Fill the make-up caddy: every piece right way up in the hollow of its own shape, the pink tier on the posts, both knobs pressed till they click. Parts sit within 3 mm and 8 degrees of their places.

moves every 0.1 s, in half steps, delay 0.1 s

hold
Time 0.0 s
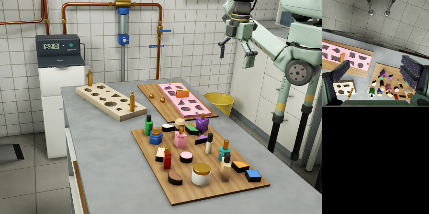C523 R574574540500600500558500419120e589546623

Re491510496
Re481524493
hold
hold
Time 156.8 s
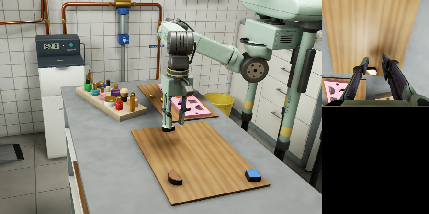C523 R522606478500600501410501457036e520557567

R497502384
R497502384498496502500
R497504386498494502500
R495508385498494502500
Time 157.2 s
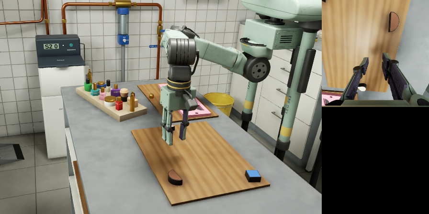C523 R522607454501600501411501454036e527560542

R496512387498496502500
R497516404
R497518426
R493520458
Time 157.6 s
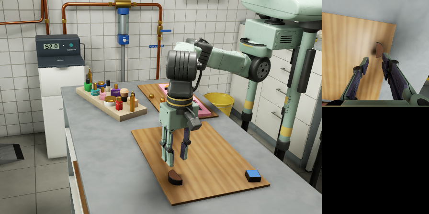C523 R522610434501600501412501452036e541565520

R494522479
R493514493
R498506500500498502500
R498500502
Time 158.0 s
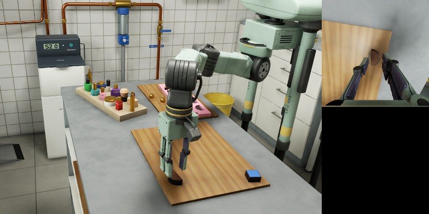C523 R521613431500600500412500452036e543567517

hold
hold
R500516500
R498530502
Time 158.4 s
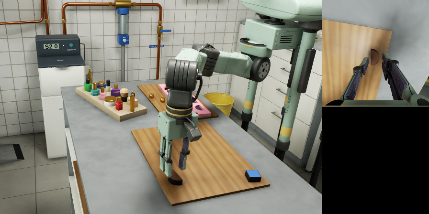C523 R521613431500600500412500452036e543567517

R498536502
R498526500
R500512500
R500504500
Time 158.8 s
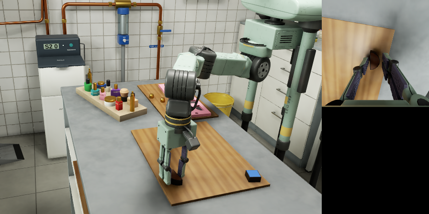C523 R521619431500600500412500452036e541569518

hold
R500500500500502500479
hold
hold
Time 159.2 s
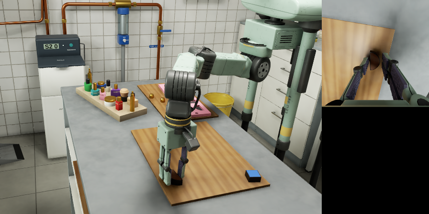C523 R521619431500600500412500452030e541569518

hold
hold
hold
hold
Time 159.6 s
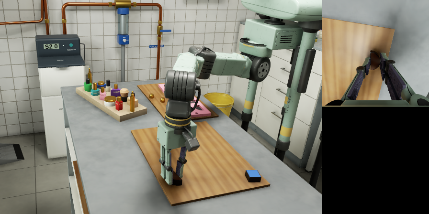C523 R521619431500600500412500452024e541569518

hold
hold
hold
R501480504
R504462513
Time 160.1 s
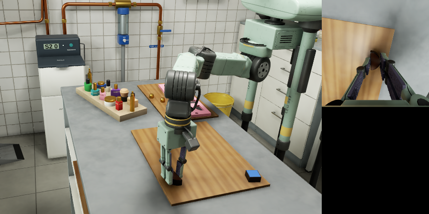C523 R521618431500600500412500452024e541569519

R509454540e471460548
R516464570e446458582
R519474595500504498500
R524482604
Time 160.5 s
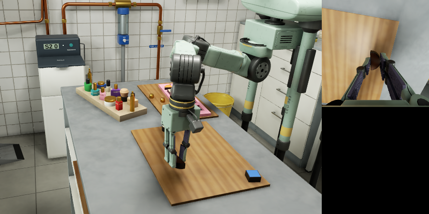C523 R524610444499600499412498453024e532561534

R527490611503506496500
R527494609503506496500
R525498608502506498500
R525498606502506498500
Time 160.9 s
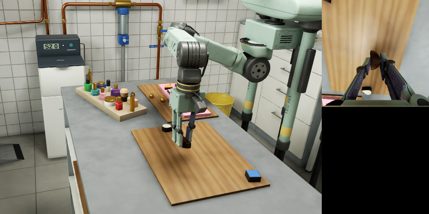C523 R529609467499600499410499457024e523555557

R525500606502506498500e474512597
R527500611502506498500e476522599
R525500608501506496500
R525500606
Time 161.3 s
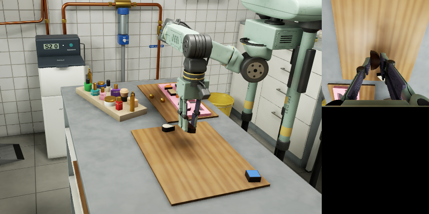C523 R535609489499600499408499460024e519557578

R525500606502504498500
R525502608502506498500
R525502608502506498500
R527502609502506498500
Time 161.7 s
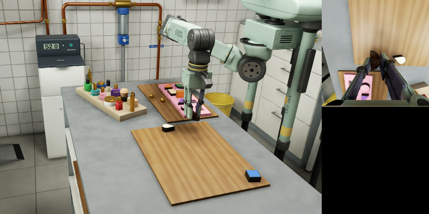C523 R540609511500600499407499464024e521557600

R527502611502506498500
R525504608502506498500
R522508600e544510602
R520512589502504498500e548508592
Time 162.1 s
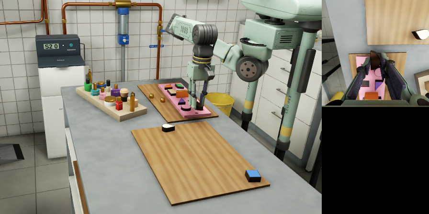C523 R545610534499600499406499467024e529560622

R518514570
R513516551
R507516528
R503514515
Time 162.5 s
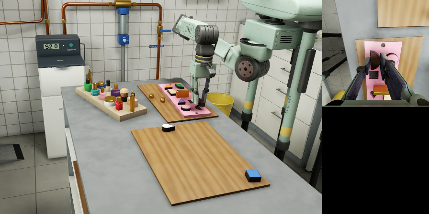C523 R548613545500600500405500468024e535563634

R501510504
R500508500
hold
hold
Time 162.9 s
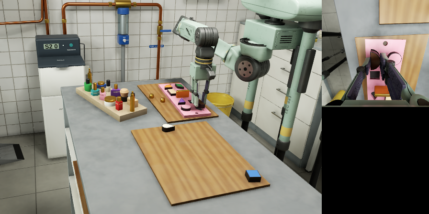C523 R548615546500600500405500468024e535564634

hold
R500502500
R500504500
R500506500
R500508500500498500500
R498508500
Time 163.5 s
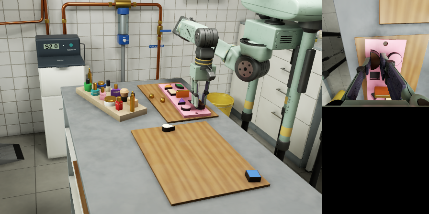C523 R548616546500600500405500468024e535564634

R498508500
R500508500
R500510500
R500510500
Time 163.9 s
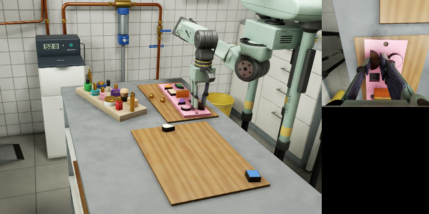C523 R548617546500600500405500467024e535565634

hold
hold
hold
R500500500500500500510
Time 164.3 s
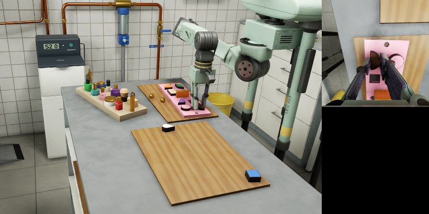C523 R548618546500600500405500467024e535565635

R500500500500500500507
hold
hold
hold
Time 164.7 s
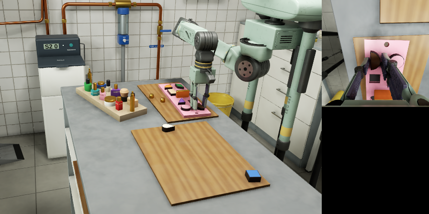C523 R548618546500600500405500467031e535565635

hold
R501480496
R503462486
R510460457500502500500
R520470426500504500513
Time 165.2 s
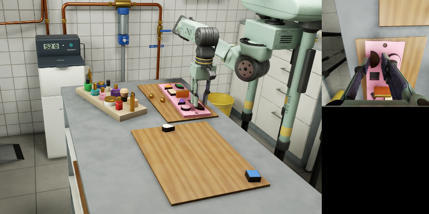C523 R549612542500600500405500468031e533561630

R524478403500504500500
R527486397500506500500e449482379
R528492393498508500500e454494374
R528496393498508500500e461506371
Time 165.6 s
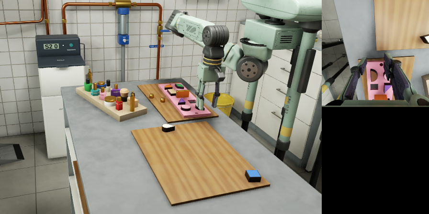C523 R554609521500600501404500472044e523555605

R528498393498508500500e472508373
R528500391498506500500e486500375
R526502391498506502500e499494382
R526500391498508502500e500514378
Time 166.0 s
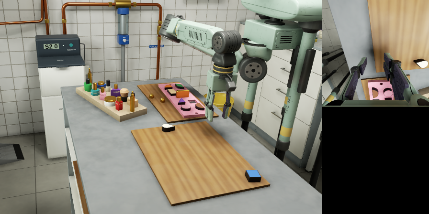C523 R560609498500600501403500477044e520555578

R528500393498508500500e505520383
R525502395498508500500e518508391
R526500393498508502500e529498398
R528500393498508502500
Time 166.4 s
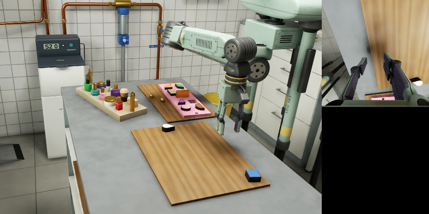C523 R566609475500600501401500483044e523557554

R526502393498506500500
R525504395498506500500
R525504395498506502500
R525506399498506502500
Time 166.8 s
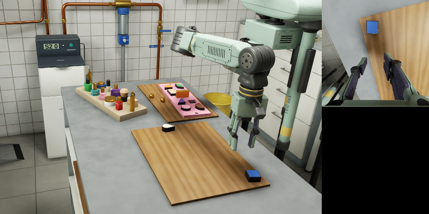C523 R572609453500600501401500487044e533557534

R520508414
R514512433498504500500
R507516461
R502518480
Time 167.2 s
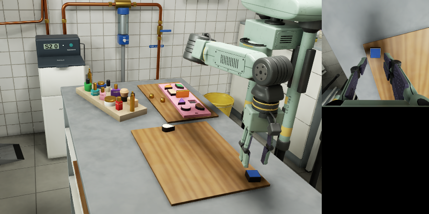C523 R576611439501600501400501490044e542560521

R497510493
R498504498
hold
hold
R498516500
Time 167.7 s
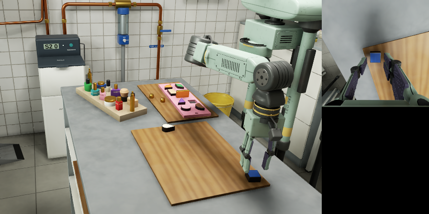C523 R576613438500600500400500490044e542561521

R500530498
R500534498
R500526500
hold
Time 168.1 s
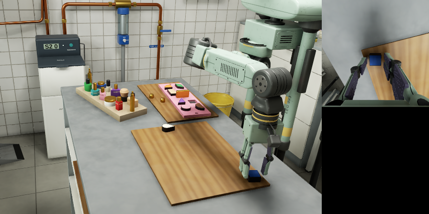C523 R576618438500600500400500490044e541563521

R500504500
hold
R500500500498500500478
hold
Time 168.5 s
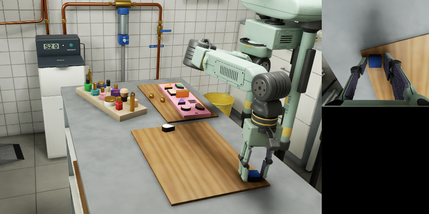C523 R575619438500600500400500490044e541564521

hold
hold
hold
hold
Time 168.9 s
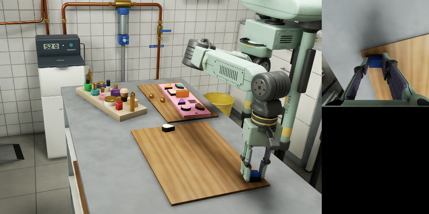C523 R575619438500600499400500490032e540564521

hold
hold
hold
hold
R499482504
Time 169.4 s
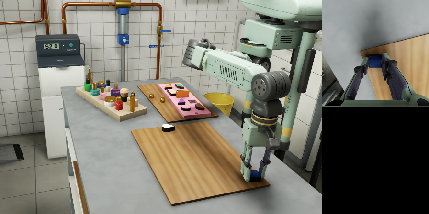C523 R575619438500600499400500490032e540564521

R496462511
R489454539
R482464568502498500500
R478474589502496500500
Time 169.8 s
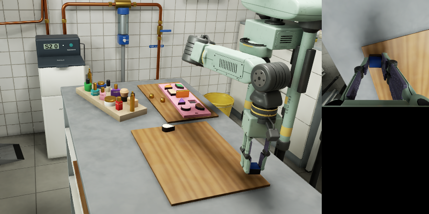C523 R574612443500600499401500490032e537559528

R474482599502494500500
R473490605502494500500
R472496607502494498500
R472498607502494498500
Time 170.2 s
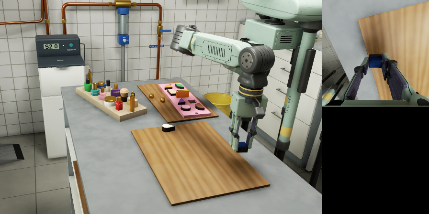C523 R569609464499600499401499486032e526556547

R472498607502494498500
R472500607502494500500e468512600
R473500605502494500500e474514599
R473500605502494498500
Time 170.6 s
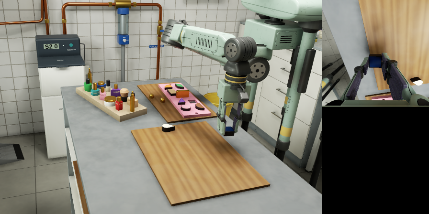C523 R563609486499600499402499482032e520557569

R472500607502494498500
R473502605502494500500
R472502607502494500500
R472500607502494498500
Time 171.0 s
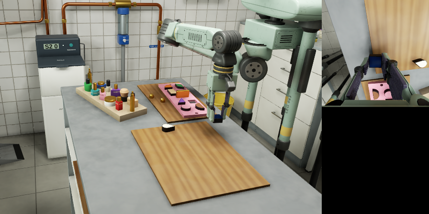C523 R557609508499600499402499478032e518561593

R472500607502494498500
R473502605502494500500e537508623
R472502607502494500500e548510627
R473502605502494500500e561508625
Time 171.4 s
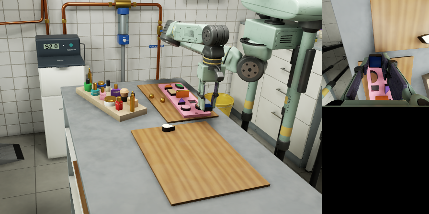C523 R551609530499600499404499474032e525565619

R473506605502494498500e575506625
R474508597502494498500e587492613
R478510585e578508594
R484514566e557520565
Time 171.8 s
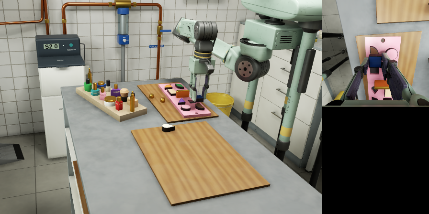C523 R546610552500600499405500470032e542566643

R487516547e545512545
R493516527e535492529
R496514511e524484515
R497510504
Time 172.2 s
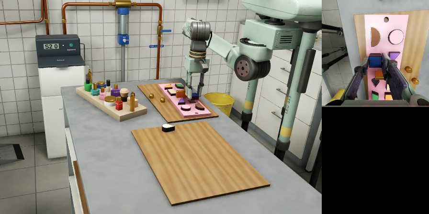C523 R544613560500600500405500470032e549567650

R500506502
R500504500
hold
hold
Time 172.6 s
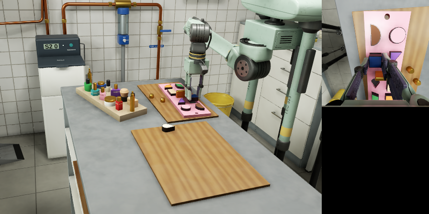C523 R543615561500600500405500470032e550567650

hold
hold
R500504498500498500500
R500506498
R500508498
